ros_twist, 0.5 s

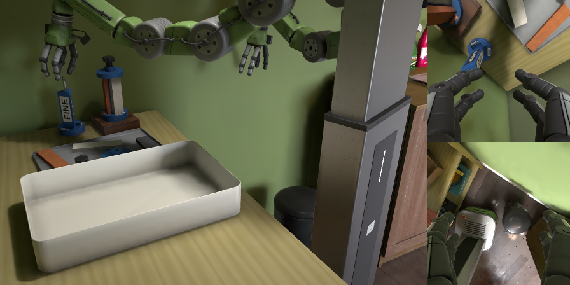R 453 -248 149, 8 11 -99, 23 -97 -9, 126, tips 18 -74 147, 18 74 147, -18 74 147, -18 -74 147. L 684 429 233, 21 12 -97, -49 87 0, 46, tips 18 31 147, 18 -31 147, -18 -31 147, -18 31 147. Base. Camera -527 1032 580, 62 -66 -42, -73 -68 0

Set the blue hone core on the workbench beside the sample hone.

right_twist: {linear: {x: 0.003, y: -0.002, z: -0.002}, angular: {x: 0.00, y: 0.01, z: 0.00}}
right_gripper: {position: 0.126}
right_thumb: {thumb_x: 0.000, thumb_y: 0.000, thumb_z: 0.000}
right_index: {index_x: 0.000, index_y: 0.000, index_z: 0.000}
right_middle: {middle_x: 0.000, middle_y: 0.000, middle_z: 0.000}
right_ring: {ring_x: 0.000, ring_y: 0.000, ring_z: 0.000}
left_twist: {linear: {x: 0.004, y: -0.002, z: -0.001}, angular: {x: 0.00, y: 0.01, z: 0.00}}
left_gripper: {position: 0.046}
left_thumb: {thumb_x: 0.000, thumb_y: 0.000, thumb_z: 0.000}
left_index: {index_x: 0.000, index_y: 0.000, index_z: 0.000}
left_middle: {middle_x: 0.000, middle_y: 0.000, middle_z: 0.000}
left_ring: {ring_x: 0.000, ring_y: 0.000, ring_z: 0.000}
cmd_vel: {linear: {x: 0.003, y: -0.001}, angular: {z: -0.001}}
